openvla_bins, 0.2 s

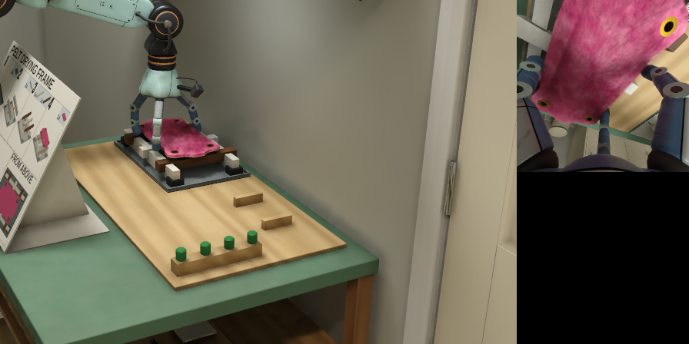R -213 -83 1868, -7 93 37, -85 14 -51, 127, tips 0 -91 140, 57 36 147, -47 31 147. Base. Camera 732, 3 -92 -39

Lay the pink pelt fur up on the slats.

134 131 130 127 128 127 201 128 128 128 128 128 128 128 128 128 128 128 128
